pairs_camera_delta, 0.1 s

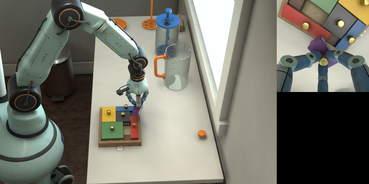R -3 49 1721, 0 72 69, -10 -69 72, 11, tips 0 -12 146, 12 7 146, -12 7 146. Base. Camera 1350, 0 -72 -69

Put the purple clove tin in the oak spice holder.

position x=-18 y=+15 z=-16 rotation rx=-0.2 ry=-6.2 rz=-5.7 grip=-3 thumb thumb_x=+0 thumb_y=+20 thumb_z=-12 index index_x=-26 index_y=-15 index_z=-19 middle middle_x=+24 middle_y=-13 middle_z=-17 | base forward=+0 left=+0 turn_left=+0.0
